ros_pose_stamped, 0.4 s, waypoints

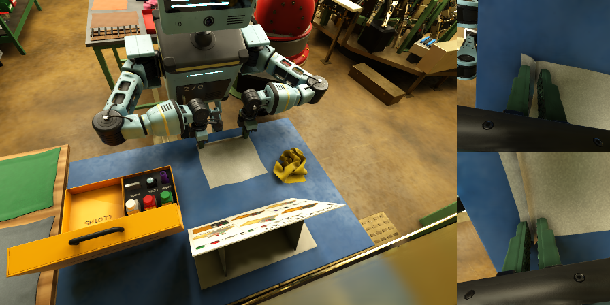R 352 -82 13, 0 1 -100, 100 1 0, 10. L 348 139 13, 0 0 -100, 100 1 0, 11. Base. Camera 991 -206 812, -56 23 -80, 31 95 6
right_pose: {position: {x: 0.3520, y: -0.0819, z: 0.0133}, orientation: {x: -0.702, y: -0.712, z: -0.003, w: 0.002}}
right_gripper: {position: 0.0099}
left_pose: {position: {x: 0.3478, y: 0.1385, z: 0.0133}, orientation: {x: -0.705, y: -0.709, z: -0.001, w: 0.002}}
left_gripper: {position: 0.0109}
base: {forward: 0.0000, left: 0.0000, turn_left: 0.000}

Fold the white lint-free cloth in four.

right_pose: {position: {x: 0.3578, y: -0.0816, z: 0.0113}, orientation: {x: -0.703, y: -0.711, z: -0.003, w: 0.001}}
right_gripper: {position: 0.0000}
left_pose: {position: {x: 0.3537, y: 0.1388, z: 0.0102}, orientation: {x: -0.704, y: -0.710, z: -0.002, w: 0.002}}
left_gripper: {position: 0.0011}
